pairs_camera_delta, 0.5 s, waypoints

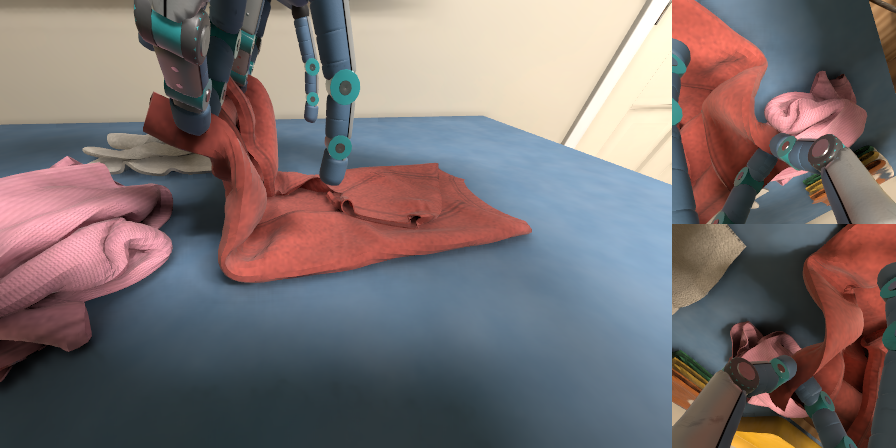R -96 -145 227, -43 77 48, 19 60 -78, 1, tips 0 2 121, 76 0 122, 0 16 121, -75 0 122. L -69 -52 107, -44 76 48, 19 60 -78, 0, tips 0 -3 120, 75 0 121, 0 -16 121, -75 0 122. Base. Head 9 37. Camera 148, 0 -80 -61

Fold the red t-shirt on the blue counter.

R: position x=+41 y=-10 z=+2 rotation rx=+1.7 ry=+5.4 rz=-6.9 grip=-1 thumb thumb_x=+0 thumb_y=+22 thumb_z=-19 index index_x=+0 index_y=+0 index_z=+0 middle middle_x=+0 middle_y=-34 middle_z=-25 ring ring_x=+0 ring_y=+0 ring_z=+0 | L: position x=+43 y=-10 z=+2 rotation rx=+1.5 ry=+5.1 rz=-6.8 thumb thumb_x=+0 thumb_y=-20 thumb_z=-18 index index_x=+0 index_y=+0 index_z=+0 middle middle_x=+0 middle_y=+32 middle_z=-24 ring ring_x=+0 ring_y=+0 ring_z=+0 | base forward=+0 left=+0 turn_left=+0.0
